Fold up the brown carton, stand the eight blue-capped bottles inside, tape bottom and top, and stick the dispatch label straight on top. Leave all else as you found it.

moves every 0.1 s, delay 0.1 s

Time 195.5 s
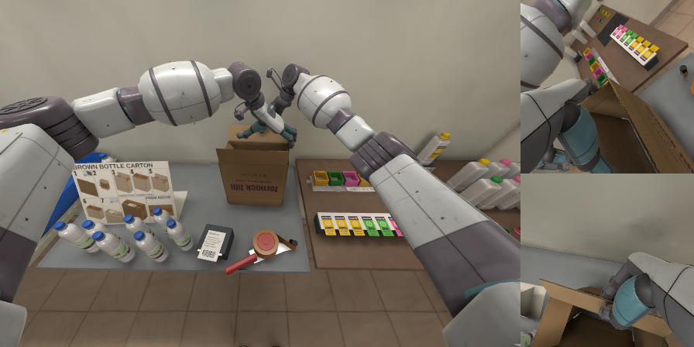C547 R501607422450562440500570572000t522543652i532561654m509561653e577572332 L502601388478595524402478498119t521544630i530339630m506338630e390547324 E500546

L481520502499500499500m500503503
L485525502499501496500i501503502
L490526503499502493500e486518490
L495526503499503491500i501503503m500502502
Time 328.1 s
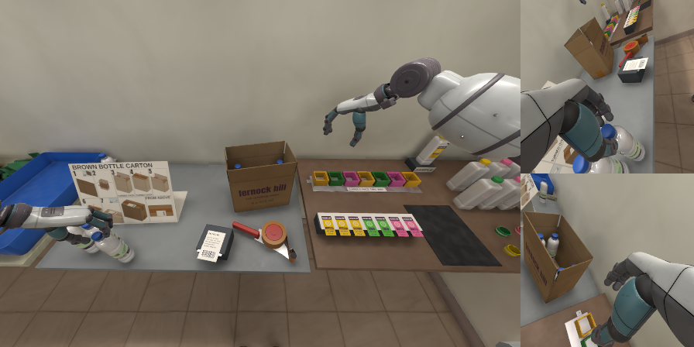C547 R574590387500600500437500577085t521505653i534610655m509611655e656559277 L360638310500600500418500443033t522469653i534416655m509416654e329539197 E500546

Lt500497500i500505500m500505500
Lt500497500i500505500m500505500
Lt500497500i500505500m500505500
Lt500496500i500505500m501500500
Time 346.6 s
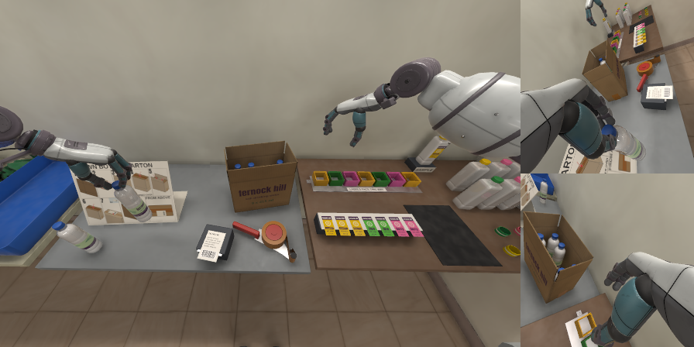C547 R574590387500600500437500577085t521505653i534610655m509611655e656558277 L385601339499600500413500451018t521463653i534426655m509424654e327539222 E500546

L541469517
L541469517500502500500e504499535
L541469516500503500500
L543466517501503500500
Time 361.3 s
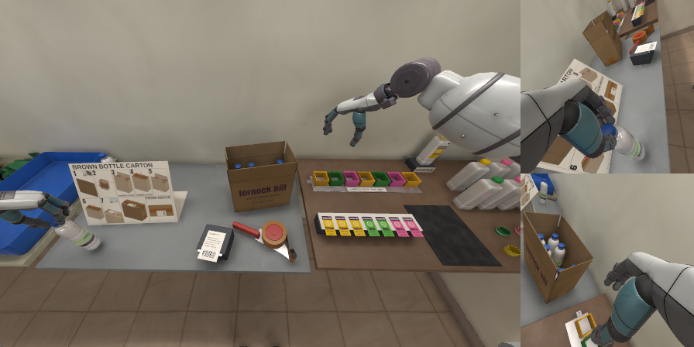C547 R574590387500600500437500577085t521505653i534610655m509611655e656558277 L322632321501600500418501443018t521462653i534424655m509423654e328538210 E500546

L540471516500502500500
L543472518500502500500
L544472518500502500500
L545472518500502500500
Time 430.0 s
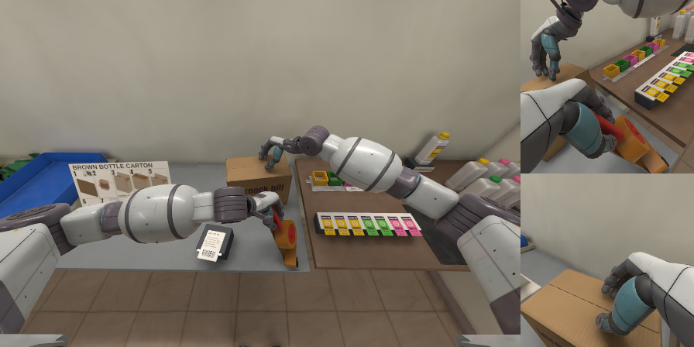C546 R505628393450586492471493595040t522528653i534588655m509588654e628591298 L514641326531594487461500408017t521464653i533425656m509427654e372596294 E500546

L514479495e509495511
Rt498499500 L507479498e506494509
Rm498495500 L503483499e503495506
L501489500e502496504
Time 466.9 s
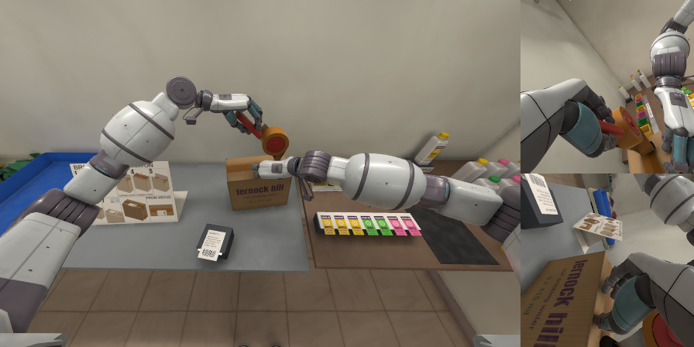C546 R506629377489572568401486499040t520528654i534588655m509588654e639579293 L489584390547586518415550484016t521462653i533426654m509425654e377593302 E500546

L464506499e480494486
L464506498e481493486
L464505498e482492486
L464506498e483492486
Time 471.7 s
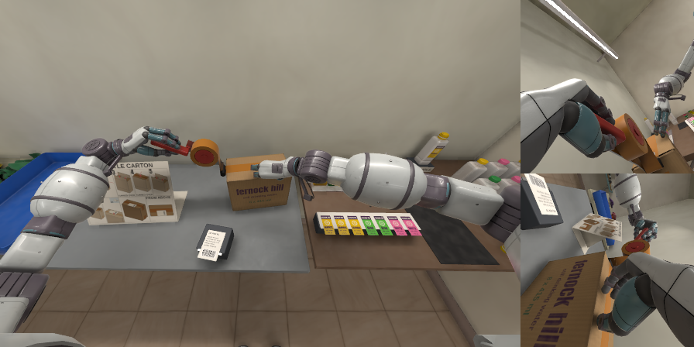C546 R506629377488572568401485498040t520528653i533588655m509588654e639578293 L416601381585548522453588489016t521463653i533428654m509426655e360612262 E500546

Ri503502500
L501501502
L505501502
L508500503
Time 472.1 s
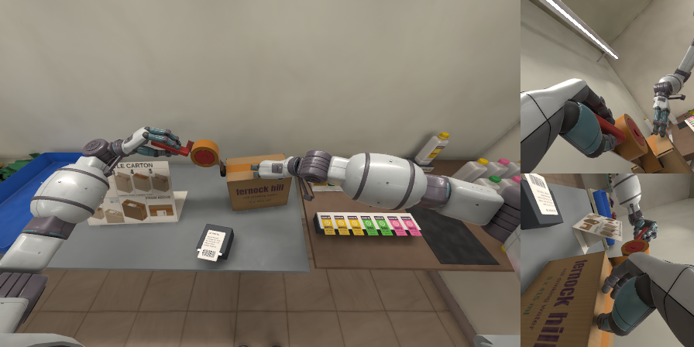C546 R506629377488572568401486498040t520528653i534588654m509588654e640578293 L416601381585548522453588489016t521463653i533428654m510426655e360612261 E500546

L508497503
L508494503
L509493502
L509494502
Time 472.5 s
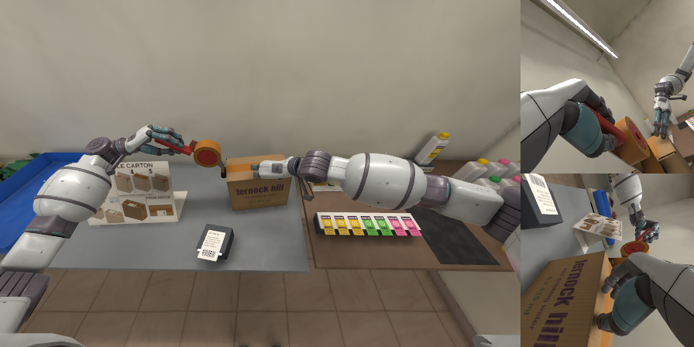C546 R506629377489572568401486498040t520528653i534588654m509588654e639578293 L420599382584549522453587489016t521463653i533427654m510426655e361612262 E500546

Ri502501501 L508495503
L506497503
L503499502
hold
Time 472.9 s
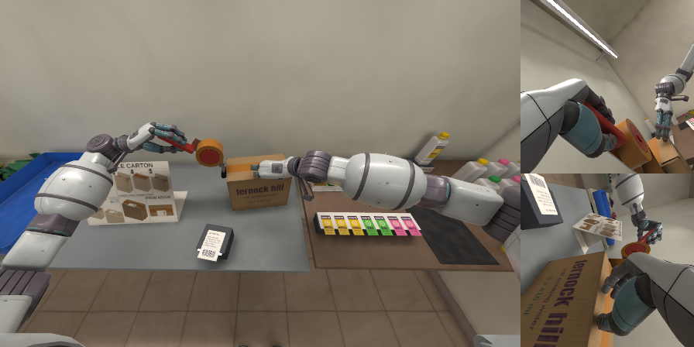C546 R506629377488572568401486498040t520528653i534588655m509588654e639578293 L422597382584549522452587489016t521462653i533426655m510425656e361612263 E500546

hold
L501500502500501496500t506474492m498518489
L501500502500501495500
Ri503502501 L501501502501500494500e510511500
L501502502501500493500e514516500
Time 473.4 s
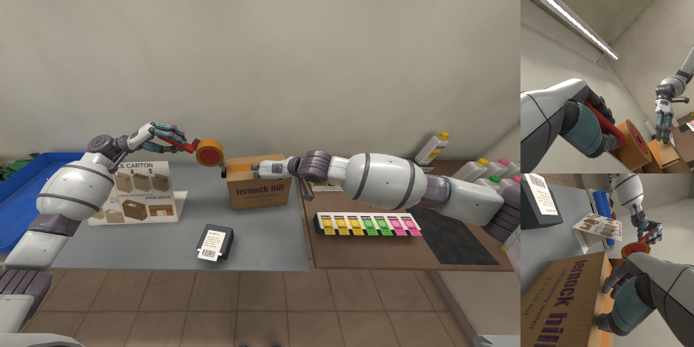C546 R506629377488572568401486498040t520528653i534588655m509588654e640578293 L422597382585547522454588489016t521462653i533427655m509425655e362612263 E500546

L502502502501500492500e516518501
L503501502500500493500e516517502
L502500502500500494500
hold
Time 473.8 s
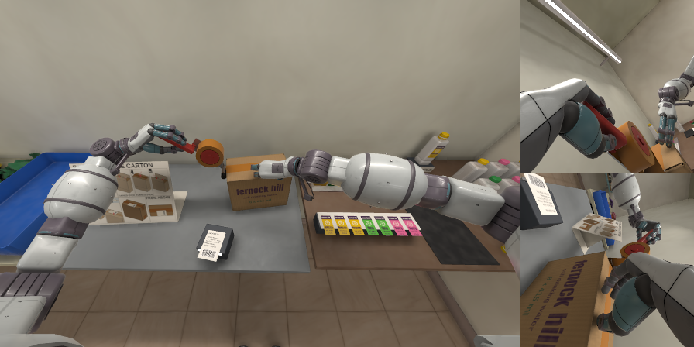C546 R506629377488572568401485498040t520527653i534588655m509588654e640578293 L423597382587543523458590490016t521463653i533427655m509425655e366617263 E500546

Ri503503500
hold
L502502502
Rt508499500 L503505502
L504509502500501495500
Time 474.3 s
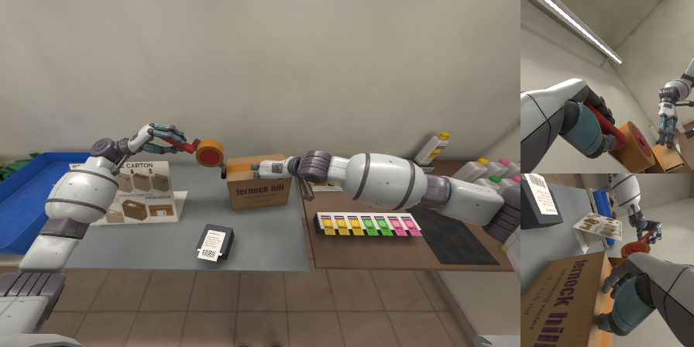C546 R506629377489572568401486498040t520528653i534588654m509588654e640578293 L423597382587543523458590490016t521463653i533427655m509425655e366618263 E500546

L504512502
L504514502501500494500
L504515502
L504516502500500495500
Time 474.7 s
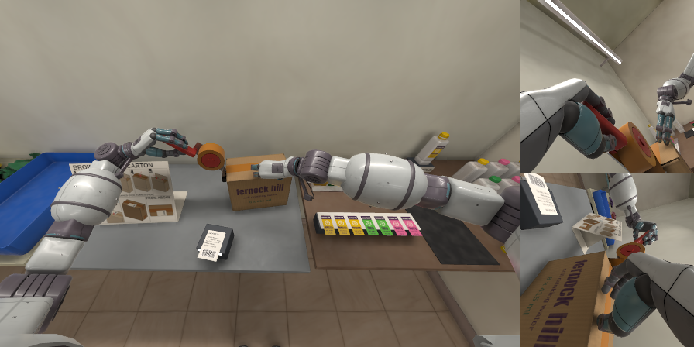C546 R506629377488572568401485498040t520527653i534588654m509588654e640578293 L423602382588542523460591490017t521464653i533427654m509426655e368620263 E500546

Rt509500501i503503501 L504514503
L504512502
L503508502
hold
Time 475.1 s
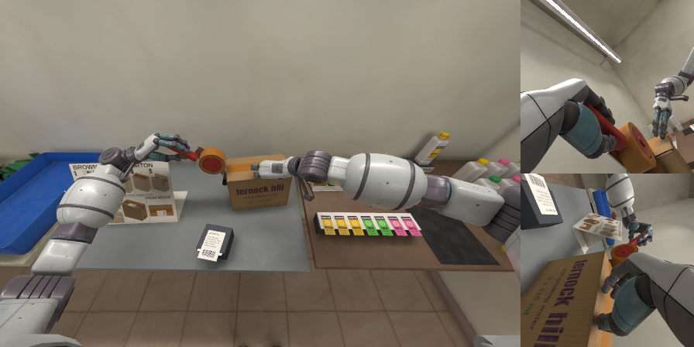C546 R506629377488572568401486498040t520528653i534588654m509588654e640578293 L423607382588542523459591490017t521464653i533427654m509426655e370621262 E500546

hold
hold
Ri502502501 L498500501500500496500
L491500501500500497500
L482500500500500498500
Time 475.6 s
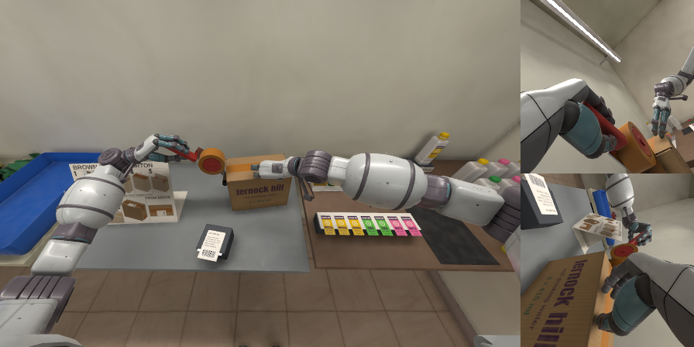C546 R506629377488572568401485498040t520528653i534588655m509588654e640578293 L422607381588542522459591490017t521463653i533427654m509426655e370621262 E500546

L476499499500500501500e489489499
L478491499500500504500e483483499
Rt509498501 L486481500499500507500e482480500
L498471501498500510500e481478503
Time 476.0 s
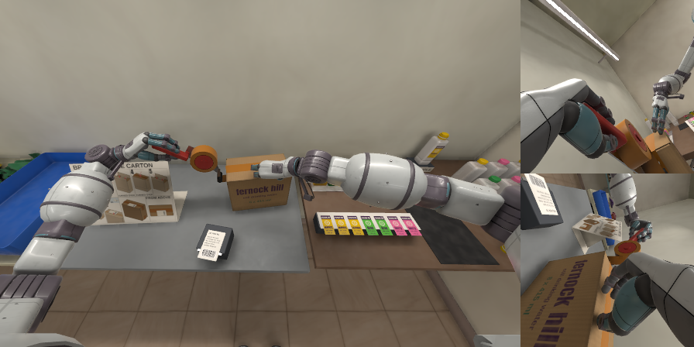C546 R506629377488572568401485498040t520528653i533588655m509588654e640578293 L413605381585547522454588489016t523465654i533428654m509428653e365617262 E500546

Ri503502501 L507461502499500512500t504470491i498518493m499514493
L511458502499500513500
Rt509499500 L511457503498500513500
L510457503498500513500e483464513
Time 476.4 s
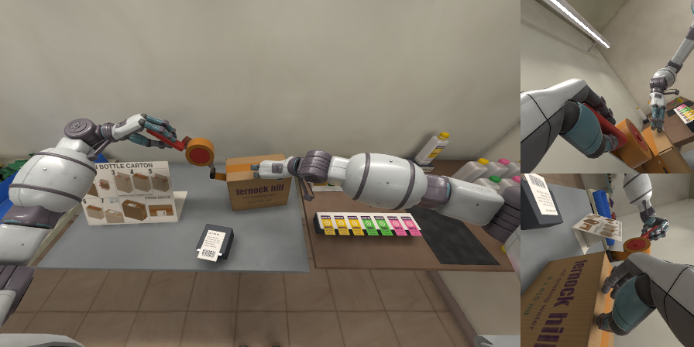C546 R506629377488572568401485498040t520528653i534588655m509588654e639578293 L416589381574564521437577487016t523465654i534428654m510428654e356606264 E500546

L511458504498500512500
L514460504499500513500
L519465504499500514500
L525472505498499514500
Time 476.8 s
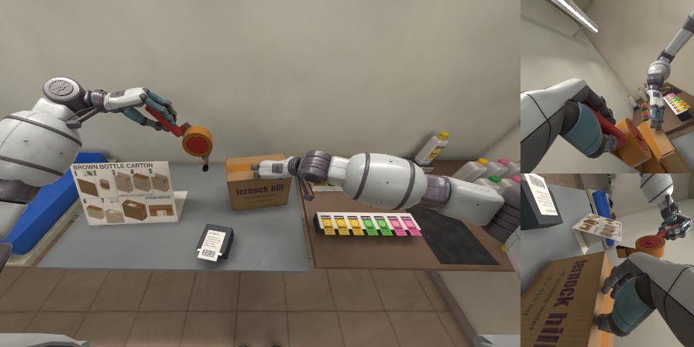C546 R506629377488572568401485498040t520527653i534588655m509588654e640578293 L421572382559579518422561486016t522465654i534429654m510428654e351591271 E500546

Ri503503500 L531479506498499515500
L535483506498500516500
L537484506498500516500
L537485506499500516500
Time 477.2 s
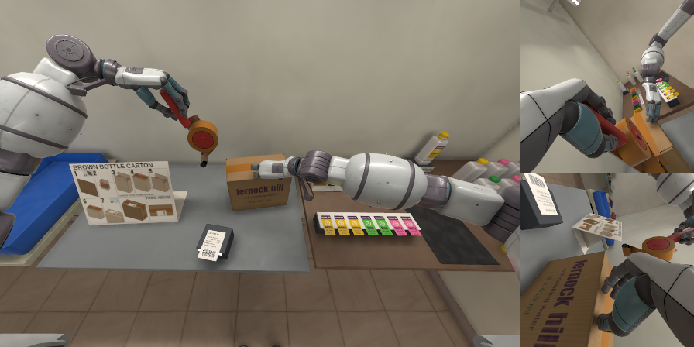C546 R506629377488572568401485498040t520528653i534588654m509588654e640578293 L434564383538591515410540484016t522465654i534429654m510428654e353580283 E500546

L534485506499500515500
L527488505499500511500e515478527
Rt509499501i503502501 L518492504499500507500
L507497503500500504500
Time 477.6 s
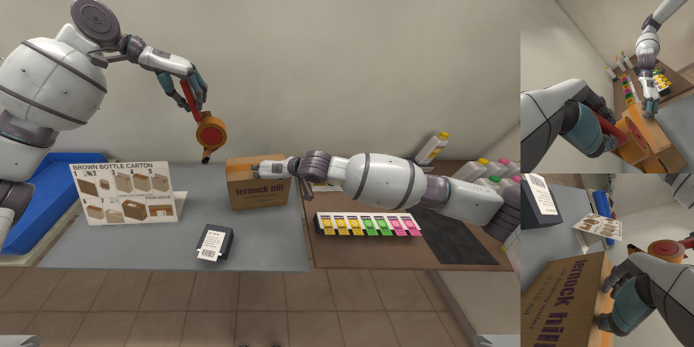C546 R505629377488572568401485498040t520528653i534589654m509588654e639578293 L446559385518597513404520483016t522465654i534429654m510428654e359570296 E500546

L501499502500500501500
Rt509498501 L499500502t504469490
hold
hold
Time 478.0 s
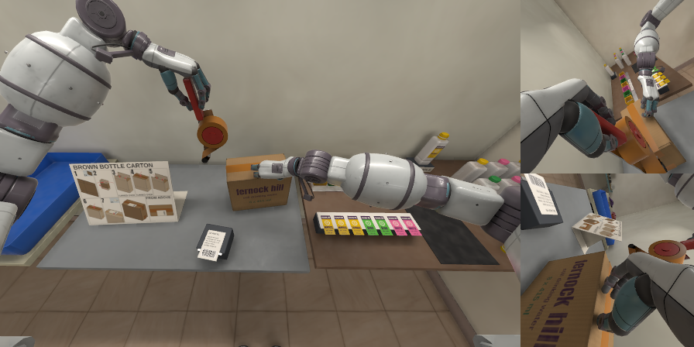C546 R506629377488572568401485498040t520528653i534588655m509588654e640578293 L447559385516598513403518483016t522465654i534429654m510428654e361568299 E500546

hold
R500510500 L500500502500500500500
R500505499
R501495497
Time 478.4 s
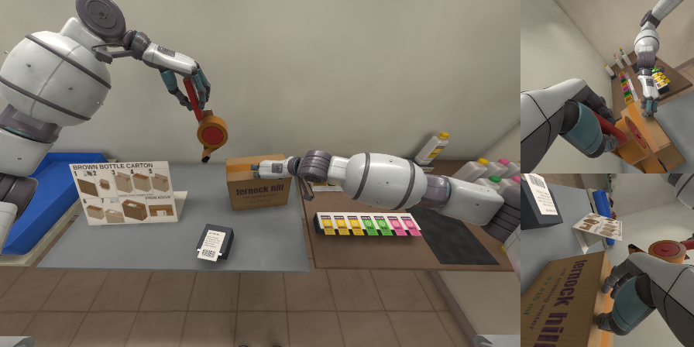C546 R506629377488573568401486498040t521528653i534588655m509588654e639578293 L447559385516598513403518483016t522465654i534429654m510428654e361568298 E500546

R501485495498501500500
R502478497497502502500t504498500i499499500
R503478500495504504500t495500499i497498499 L501499498
R504485506492507507500t493501499 L506501495499498500500
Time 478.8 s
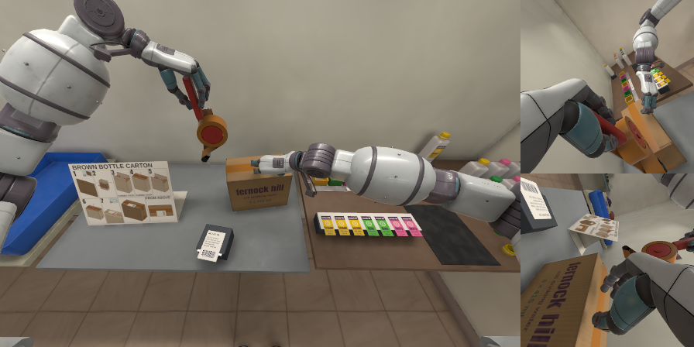C547 R506621375489575566401484501042t528526654i536590655m509588654e641575293 L447558385516598513403518483016t522465654i534429654m510428654e361568298 E500546

R505491512490509509500e501498501 L513503492498495499500
R506494514489510510500 L524502486497492499500
R506494515489511511500 L533502480496489498500
R506494514489511511500 L540501474495486498500
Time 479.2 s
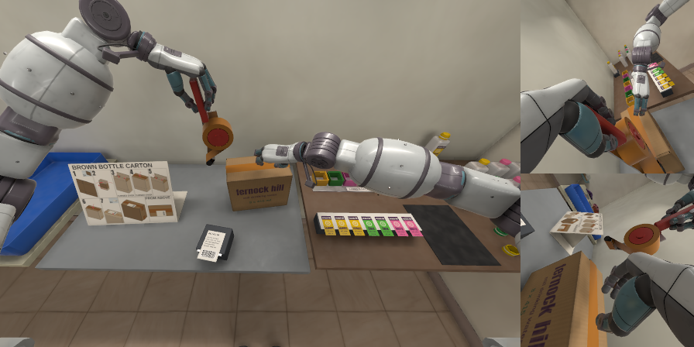C547 R509617379486582555405473518041t522527653i534588654m509588654e642573292 L455558380515598511405518474016t522465654i534429654m510428654e361568297 E500546

R506495514489511511500 L542505471495484497500
R506496514489510511500 L541514473495484497500
R506496515490511511500 L538522476494484497500
R506497515490511511500 L535531478494484497500
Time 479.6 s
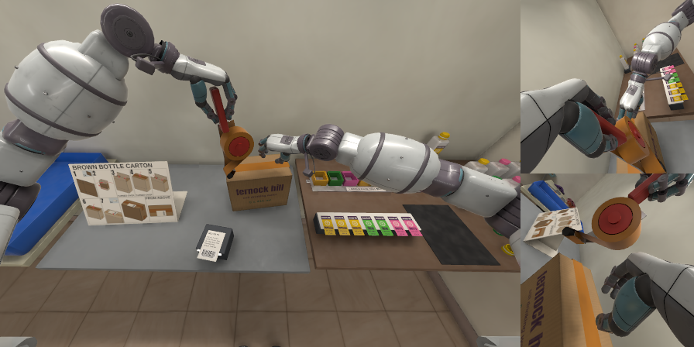C546 R511614386480588544415462538040t522527653i534588654m509588654e641575293 L472562369515598508415517451016t522465654i534429654m510428654e361570298 E500546

R507498516489511511500 L533535479495484497500
R507499516489511511500 L532537479495485497500
R507500515490511510500 L532538479495485497500t503469489m498513493
R507501515490510510500 L532538479495484497500
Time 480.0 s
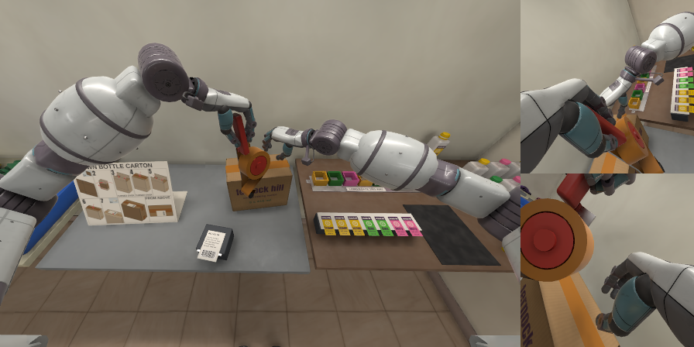C547 R513613392472590533430457557040t522527653i534588654m509588654e640579292 L487577359517598504429515431016t522465654i534429654m510428653e364577298 E500546

R507502516489511511500 L532537479495484497500
R507501516489511511500 L532537479494484498500
R507502515489511511500e496506500 L532538479494484498500
R508502515490511510500 L532537479495484497500
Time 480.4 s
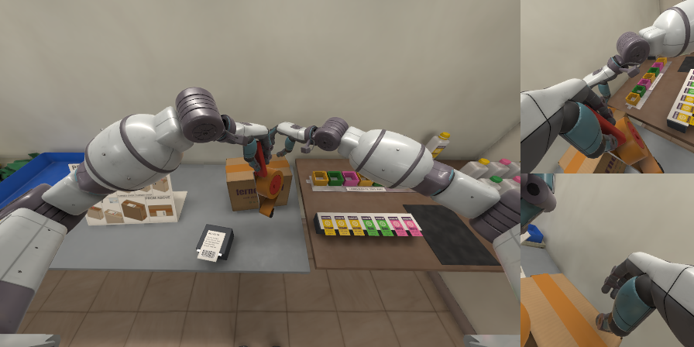C547 R516613398462590523447459574040t522527653i534588654m509588654e638582292 L501594350520598500448511415016t522465654i534429654m510428653e373588300 E500546

R507501515490511510500 L532537479495484497500
R506501514490510510500 L532538478495484498500e535532504
R505501513491509509500 L532538479495485499500
R505501510494507506500 L529537482495486498500
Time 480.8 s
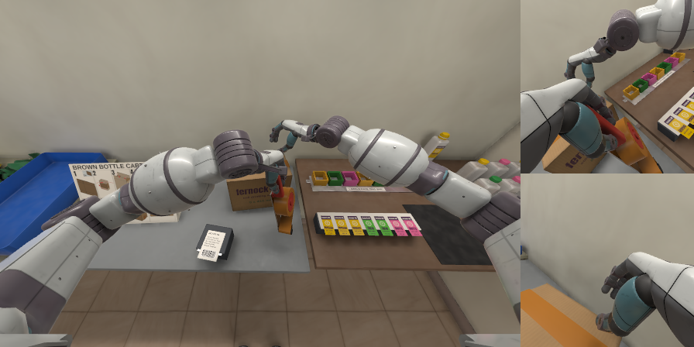C547 R518613405451586515466465587040t522527653i534588654m509588654e636585293 L515610341524597498471505405016t522465654i534429654m509428653e386602302 E500546

R503502505496504504500 L524537484496488498500m498512495
R501500502 L516535488497492499500
L509533493499495500500e508517489
L499531497e495510487
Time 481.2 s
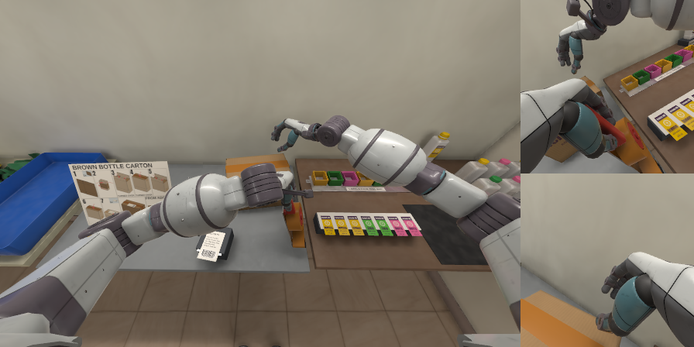C547 R519613407448584514472468590040t522527653i534588654m509588654e635586293 L524626335526597496486500401016t522465654i534429654m508428654e398615299 E500546

L491529500500499499500e485507484
R500501500500501500500 L481525502
L473521504
L469518504
